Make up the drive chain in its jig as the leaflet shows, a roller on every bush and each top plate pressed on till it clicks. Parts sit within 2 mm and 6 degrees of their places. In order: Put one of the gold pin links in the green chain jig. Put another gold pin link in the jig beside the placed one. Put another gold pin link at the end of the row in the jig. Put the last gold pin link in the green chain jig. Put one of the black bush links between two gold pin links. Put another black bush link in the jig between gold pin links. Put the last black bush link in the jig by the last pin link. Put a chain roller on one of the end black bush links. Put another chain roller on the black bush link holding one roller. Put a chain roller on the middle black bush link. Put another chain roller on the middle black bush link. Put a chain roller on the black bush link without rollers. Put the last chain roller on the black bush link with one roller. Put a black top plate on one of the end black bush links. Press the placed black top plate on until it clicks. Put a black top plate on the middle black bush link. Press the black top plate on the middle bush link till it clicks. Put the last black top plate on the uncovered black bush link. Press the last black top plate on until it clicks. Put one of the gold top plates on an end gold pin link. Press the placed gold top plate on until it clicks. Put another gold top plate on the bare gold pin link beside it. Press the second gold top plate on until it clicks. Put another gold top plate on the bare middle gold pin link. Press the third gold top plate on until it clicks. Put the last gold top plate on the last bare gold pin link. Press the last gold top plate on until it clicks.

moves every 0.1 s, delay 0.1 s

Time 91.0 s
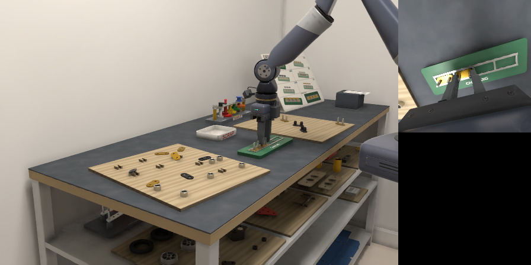C514 R555586562501600501558499581031e603462541

hold
hold
R501498500
R501492500
R502486501
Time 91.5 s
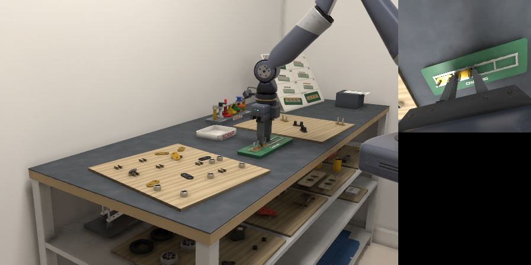C514 R555586562501600501558499581036e603462541

R504482506
R507482513500499500507
R511486526500495500500
R517491539500491500500
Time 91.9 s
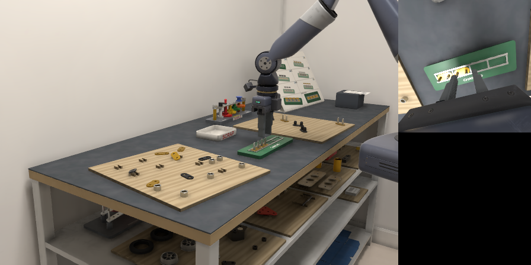C514 R557580565501600501558499582036e607458541

R521496546500487500500
R522498549500484500500
R522499550501482500500
R521499550501482500500
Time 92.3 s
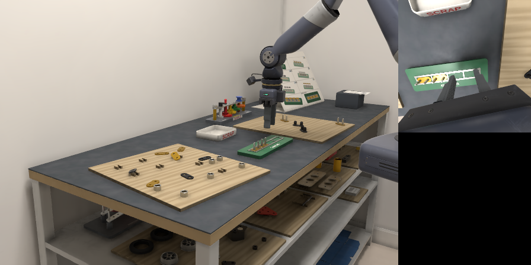C514 R565578587500600500538500592043e613459553

R522499549500482500500
R522500548500482500500
R522500548501482500500
R521500548501483500500
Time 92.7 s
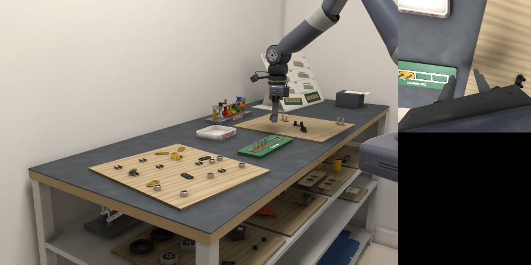C514 R572577606500600500515500599043e616463561

R521499549501482500500
R522499549501482500500
R522499549500482499500
R522500549500482499500
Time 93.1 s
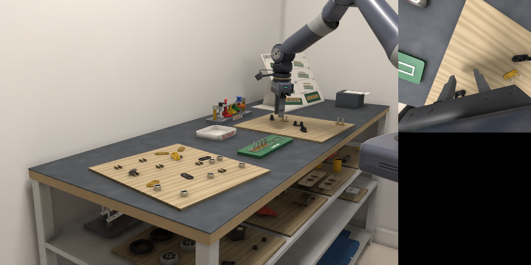C514 R580577628499600500488500599043e620469572

R521500548501483500500
R520501546501485500500
R518503540501490500500
R515505531501494500500
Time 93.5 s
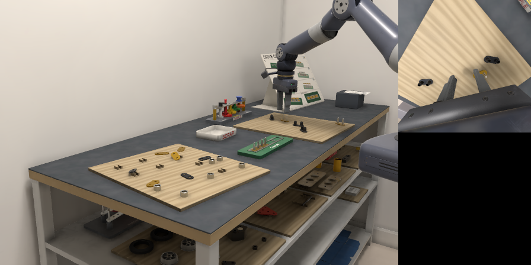C514 R588578649500600500463500593043e624480584

R509506519
R504507509500499500500
R502504503
hold
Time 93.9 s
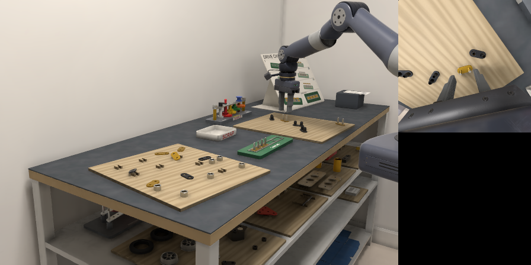C514 R592581659500600500458500591043e625488590

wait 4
R500499499
hold
R500499499
hold
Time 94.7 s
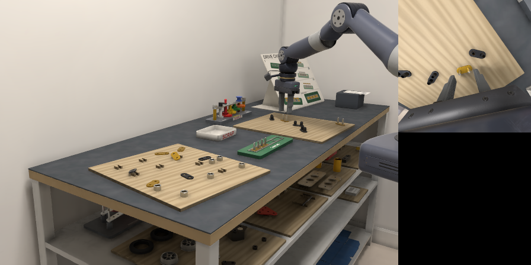C514 R592581659500600500458500591043e625488590

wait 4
R500504499
R500509499500501500500
R501512499
R501512499
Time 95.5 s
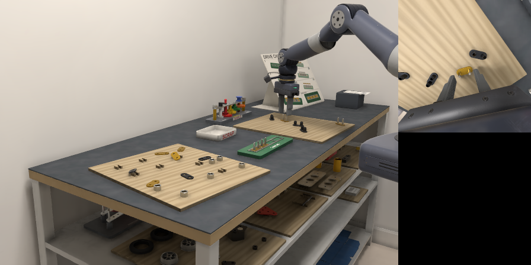C514 R592584659500600500459500591043e625489590

R501509499
R500505499
hold
hold
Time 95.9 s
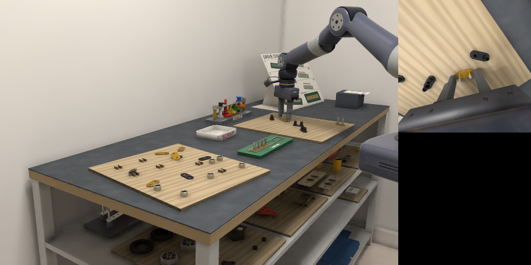C514 R592587659500600500459500591043e625491591

R501499500500500500460
R501499500500500500460
R501500499500500500460
R500499499500500500466
hold
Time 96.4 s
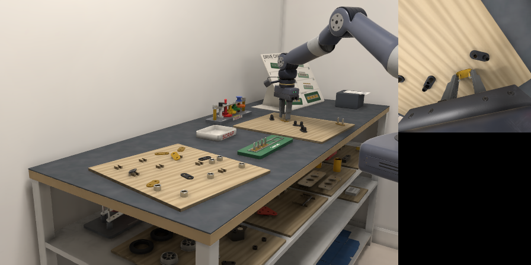C514 R592587659500600500459500591030e624491591

hold
hold
hold
R501493499
R501486499
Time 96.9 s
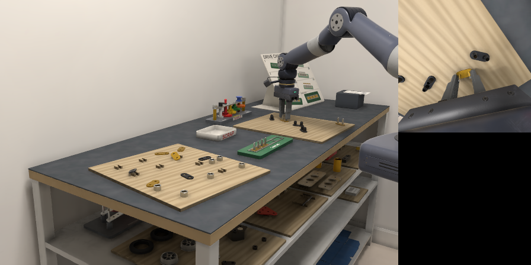C514 R592587659500600499459501591030e624491591

R499479494500501500500
R496477486500502501500
R490481472500506502500
R486487460499511503500
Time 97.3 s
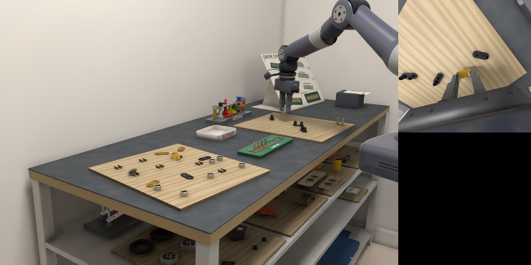C514 R591579655499600500461500592030e625485588

R484493454499515503500
R484497454499516504500
R483499454499517505500
R484499455499517505500
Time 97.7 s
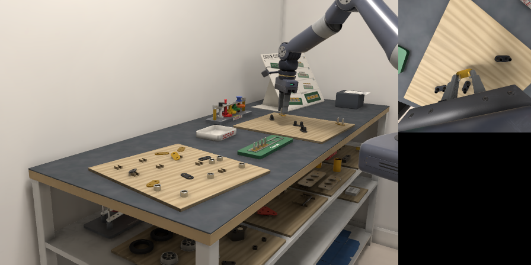C514 R583577633493600500487499599030e624469575

R484499455499517505500
R484498455499517505500
R484498456500517505500
R484499455501517505500
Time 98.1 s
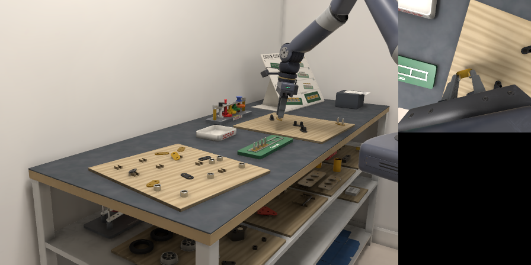C514 R577576613486599502513500599030e623460564

R484499455501517505500
R484499456501517505500
R484499456501517505500
R484499455501517505500
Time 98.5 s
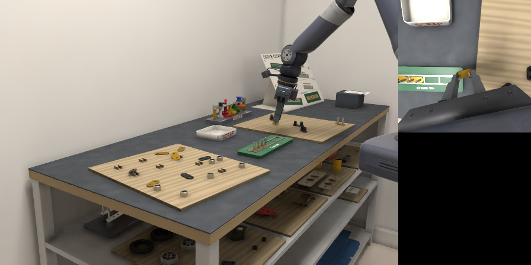C514 R571576596481598508535499594030e622455555

R485501455501516504500
R486504457502514503500
R488510465501510503500
R491514474500506502500
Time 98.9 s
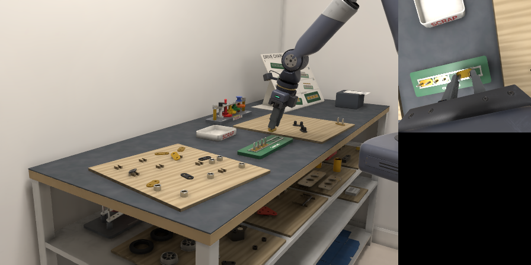C514 R564579575478596516556499583030e617452542

R496514486
R499511495
R501506499
hold
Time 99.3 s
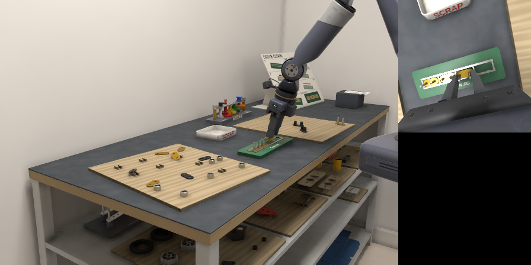C514 R563584572478596516558499581030e614454542

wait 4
R501500501
hold
hold
hold
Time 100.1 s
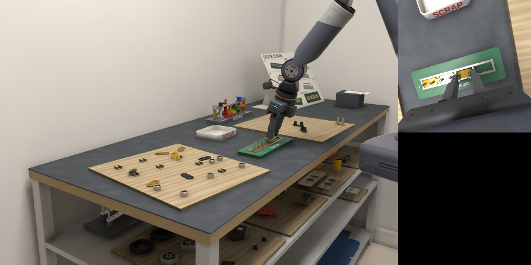C514 R563584572478596516558500581030e613455542

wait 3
R501502500500501500500
R501504500
R501504500
R501503500
R501502500496500495500
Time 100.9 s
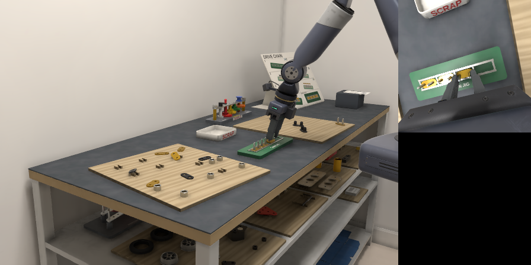C514 R563585572479596516559499581030e612455542

R501502500491500488500
R500502500489500486500
R500502501489500487500
R501501501493500492500
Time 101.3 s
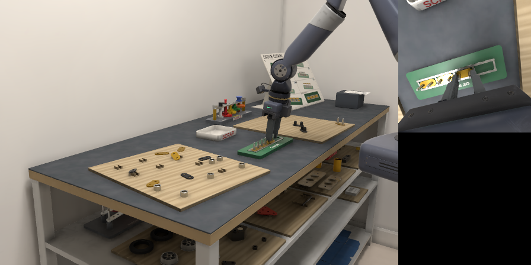C514 R563586572493600506559499581030e609458545

R501501500498500497500
hold
hold
hold
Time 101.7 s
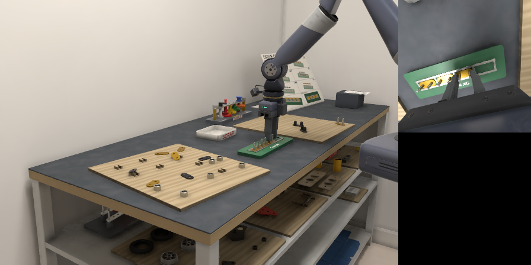C514 R563586572500600500559500581030e607461547

hold
hold
R501499500
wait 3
R501499500500500500510
R501499500500500500506
hold
hold
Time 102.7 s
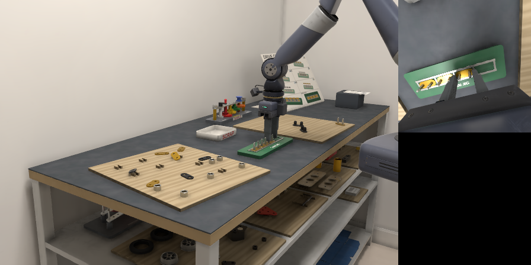C514 R563586572500600500559500581036e607461547

R501497500
R501491500
R503485501
R509482505
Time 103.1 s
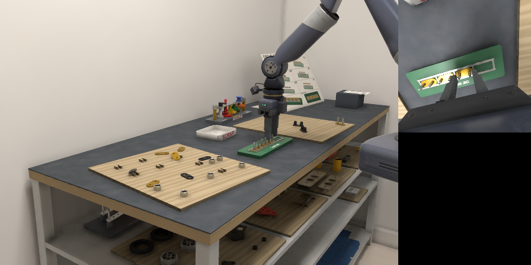C514 R563584572500600500559499581036e608460546

R517483513500497500507
R529488524500493500500
R539493531500489500500
R543497534500485500500
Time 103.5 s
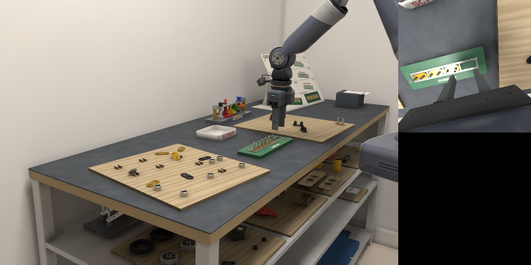C514 R574578582500600500550500586043e617455549

R545499535501482500500
R545500535501481499500
R544499535501481499500
R544500536500481499500
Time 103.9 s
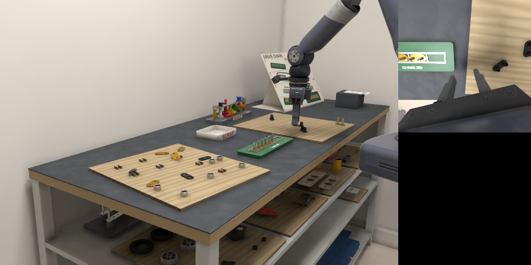C514 R590578596500600500528500596043e624454554

R545500535500481500500
R544500534501481500500
R544499535501481499500
R544500535500481499500
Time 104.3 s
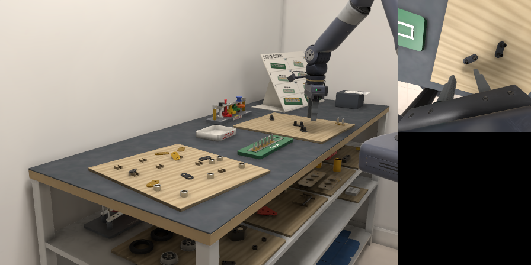C514 R611578614500600500496500600043e636455565

R544500535500481499500
R544499534501481499500
R543499534501482499500
R543500534501483500500
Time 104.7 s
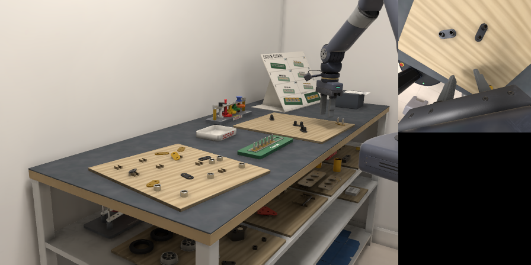C514 R629577630500600500468500595043e645459573

R541502532501485500500
R535504527500490499500
R527506521500494499500
R516507512
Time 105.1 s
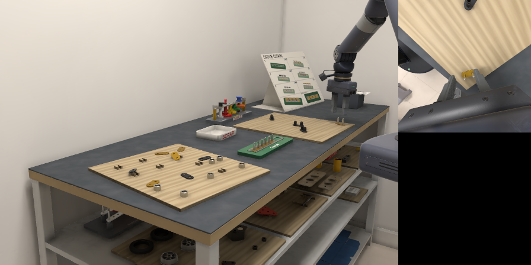C514 R644579643500600499453500588043e652465580

R508506505
hold
R500500500
hold
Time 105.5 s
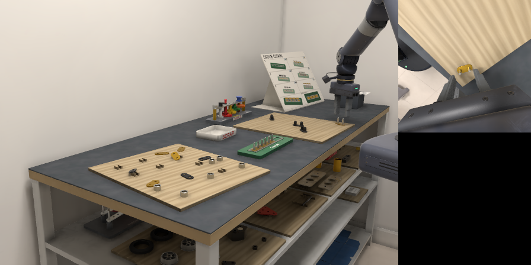C514 R646581644500600500452500588043e653466582

hold
hold
hold
R499499499
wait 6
R500504499
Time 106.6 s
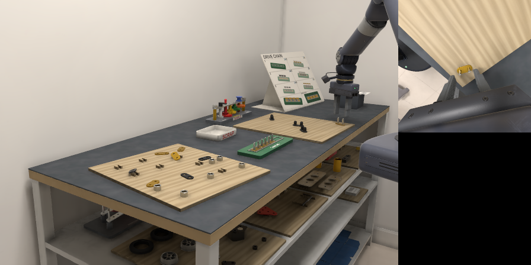C514 R645581644500600500453500588043e653466582

R500509499
R500513499
R500513499500499500500
R500509499
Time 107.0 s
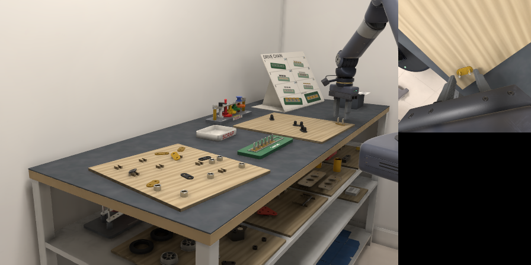C514 R645585644500600500453500588043e652468583

R500505499
R500502499
hold
R500499499500500500460
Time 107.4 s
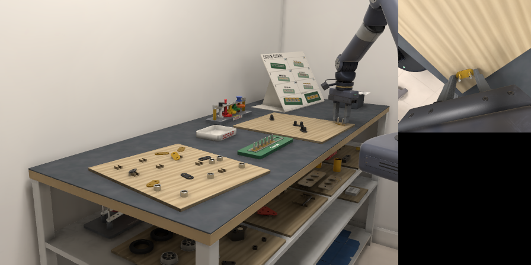C514 R645588644500600500452500588043e652470585

R500499499500500500460
R500499499500500500460
hold
hold
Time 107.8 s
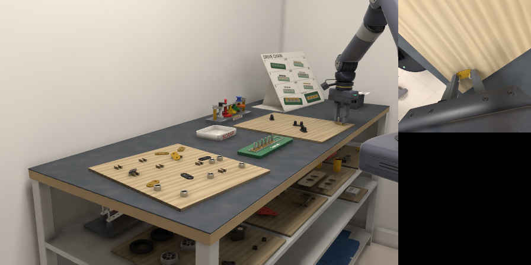C514 R645588644500600500452500588031e652470585

hold
R500492500
R499484499
R495478495500501500500
R487477488500503501500
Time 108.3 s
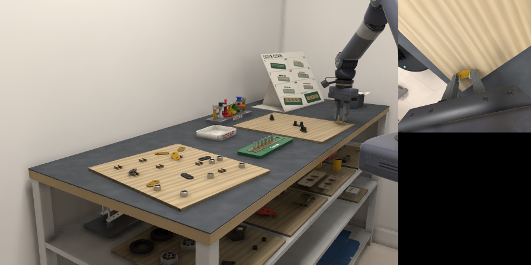C514 R645584644500600500452500588030e652468583

R475482479499508502500
R465489471499513503500
R461494468499516504500
R460497468498517505500
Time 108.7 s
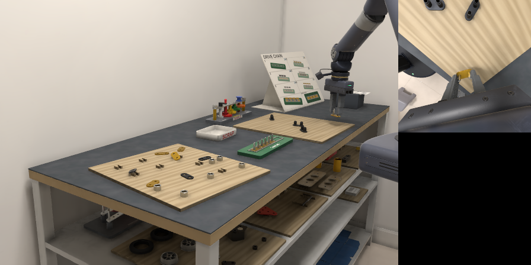C514 R635577635498600499462500593030e648461576

R461499469498518505500
R461500469499518505500
R461499469500518505500
R462499470500518505500
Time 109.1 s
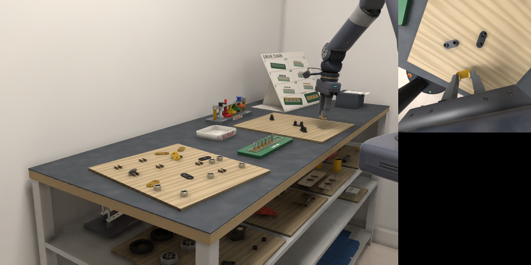C514 R616577619490600499492500600030e640455566

R462499470500518505500
R462499470500518505500
R462499470501518505500
R461499470501518505500
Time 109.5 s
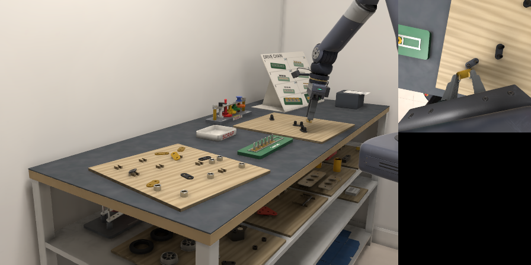C514 R600576606484599504520500598030e634452558

R461499470501518505500
R462500470501517505500
R462501470502517505500
R463503470502516505500
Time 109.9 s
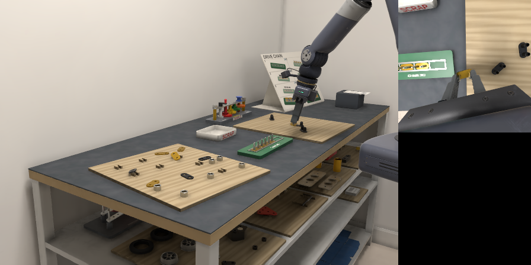C514 R583577592480597511545499589030e627450550

R468509474501512503500
R476514481500507502500
R487515490
R496512496
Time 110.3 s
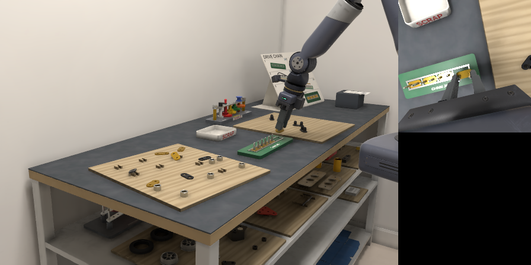C514 R572580583478596516558500582030e620452546

R500506499
hold
hold
hold
hold
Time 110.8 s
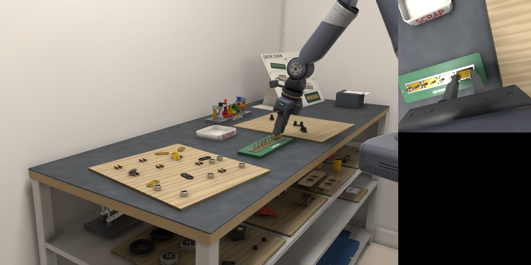C514 R570584582478596516558500581030e617454548

R502500500
R502500501
hold
R501499500
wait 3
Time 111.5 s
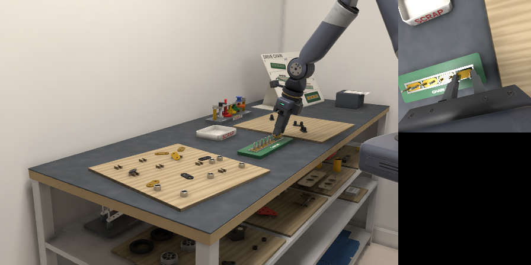C514 R571584582478596516558500581030e617454548

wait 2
R500502500501500500500
R499504499
R500505499
R501504500499500499500
